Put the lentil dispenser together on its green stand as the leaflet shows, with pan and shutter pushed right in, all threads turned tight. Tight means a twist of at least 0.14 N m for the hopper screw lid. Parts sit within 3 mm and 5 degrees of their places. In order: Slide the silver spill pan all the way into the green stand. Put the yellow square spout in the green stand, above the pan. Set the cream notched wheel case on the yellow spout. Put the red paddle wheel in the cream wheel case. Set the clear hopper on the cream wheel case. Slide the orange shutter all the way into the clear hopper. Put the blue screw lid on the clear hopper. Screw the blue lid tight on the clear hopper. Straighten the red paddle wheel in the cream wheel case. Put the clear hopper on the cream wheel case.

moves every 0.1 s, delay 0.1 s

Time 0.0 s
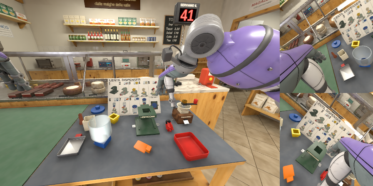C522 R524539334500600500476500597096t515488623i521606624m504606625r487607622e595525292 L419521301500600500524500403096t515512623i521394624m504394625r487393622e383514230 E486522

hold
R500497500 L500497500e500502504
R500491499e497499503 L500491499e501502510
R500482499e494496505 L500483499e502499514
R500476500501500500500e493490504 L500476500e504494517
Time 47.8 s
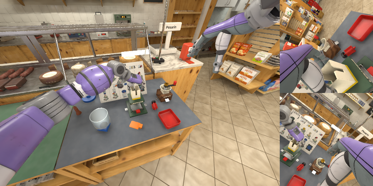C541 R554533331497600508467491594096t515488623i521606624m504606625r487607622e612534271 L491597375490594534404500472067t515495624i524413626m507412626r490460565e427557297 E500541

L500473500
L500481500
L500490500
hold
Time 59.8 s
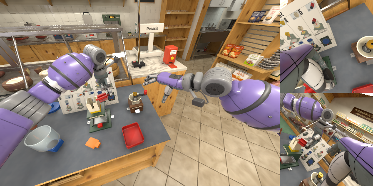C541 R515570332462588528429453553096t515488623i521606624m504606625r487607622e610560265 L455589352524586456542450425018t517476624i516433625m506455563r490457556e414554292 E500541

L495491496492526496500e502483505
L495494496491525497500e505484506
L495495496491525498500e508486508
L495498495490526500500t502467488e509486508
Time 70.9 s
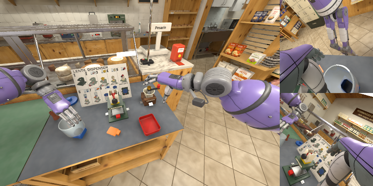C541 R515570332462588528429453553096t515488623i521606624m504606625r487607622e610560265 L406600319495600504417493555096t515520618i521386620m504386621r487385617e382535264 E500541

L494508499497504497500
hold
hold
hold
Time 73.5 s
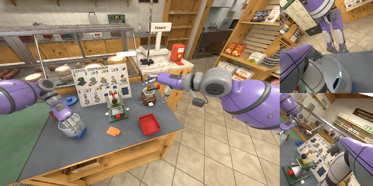C541 R515570332462588528429453553096t515488623i521606624m504606625r487607622e610560265 L403616318499600500421500561096t515517621i521393624m504401625r488402621e386542270 E500541

Lt500494502i500504502m500501501r500500501
Lt500486504i500508503m500503501r500498500
Lt500478504i500512503m500505500
Lt500479504i499512503m500508500
L500499499t500482503
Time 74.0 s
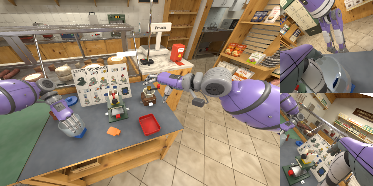C541 R515570332462588528429453553096t515488623i521606624m504606625r487607622e610560265 L403616319499600500420499561096t515511623i522395624m504400625r488403621e386542270 E500541

L501488500t499486503i499513504m501512500r500504501
L504474501501497500500e494487494
L514464505501488499500e492483490
L524461508501480499500
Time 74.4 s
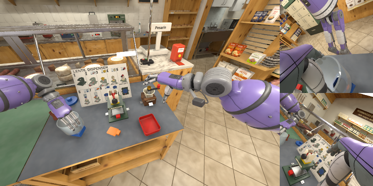C541 R515570332462588528429453553096t515488623i521606624m504606625r487607622e610560265 L405609319499600501418499557096t515512623i521393624m504401626r488404622e385539268 E500541

L529462511501476499500i499513504m500509500r500501500
L532465512502474498500
L531468512502473498500
L531468512502473498500
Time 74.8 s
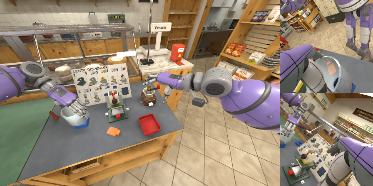C541 R515570332462588528429453553096t515488623i521606624m504606625r487607622e610560265 L418593324500600503403499525096t515513622i521394624m504401626r487404622e381534262 E500541

L531469512502473499500
L530470512502473499500e497489493
L531469513503473499500e498489495
L530471513503474499500e500489499
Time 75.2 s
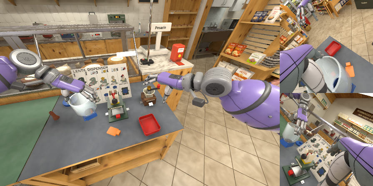C541 R515570332462588528429453553096t515488623i521606624m504606625r487607622e610560265 L431580329499600506401500484096t515513622i521394624m504401626r487404622e379530258 E500541

L529472515502474500500
L529473516502473500500
L528476518502473500500
L527478520502473500500
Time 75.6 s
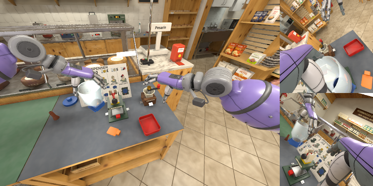C541 R515570331462588528429453553096t515488623i521606624m504606625r487607622e610560265 L443568336496600508415501447096t515513622i521394624m504401626r487404622e380525260 E500541

L524482524503473500500t498483503r501500500
L523486527503473501500e520481526
L521491530502473501500e525480529
L519494533502473501500
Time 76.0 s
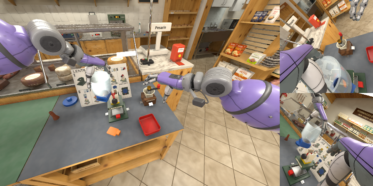C541 R515570331462588528429453553096t515488623i521606624m504606625r487607622e610560265 L453561346491599509442502419096t515512622i521394624m504401626r488404622e387518270 E500541

L515498532502476502500r500502500
L512503527501480502500
L508505520501485501500
L505507513501490501500r500501500
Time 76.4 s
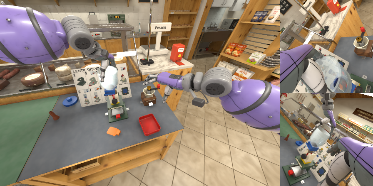C541 R515570331462588528429453553096t515488623i521606624m504606625r487607622e610560265 L459561359487599507471503404096t515512622i521393624m504401626r488404622e400513282 E500541

L502505507500495500500
L501502502500498500500
hold
hold
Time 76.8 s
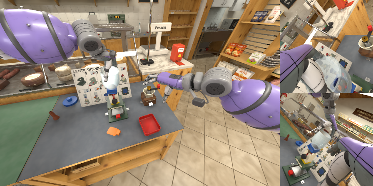C541 R515570332462588528429453553096t515488623i521606624m504606625r487607622e610560265 L460563362486599507478504402096t515512622i521393624m504401626r488404622e404513286 E500541

L501502500501500501500
L501504501502500502500
L501505501
L501504500
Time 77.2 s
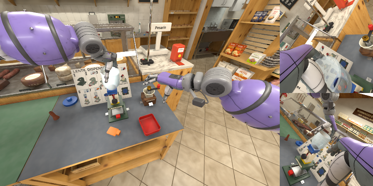C541 R515570332462588528429453553096t515488623i521606624m504606625r487607622e610560265 L461564362484598508478505403096t515512622i521393624m504401626r488404622e404513286 E500541

L502502499
L503501498
L502501498500500499500
Lt499485503m501509500
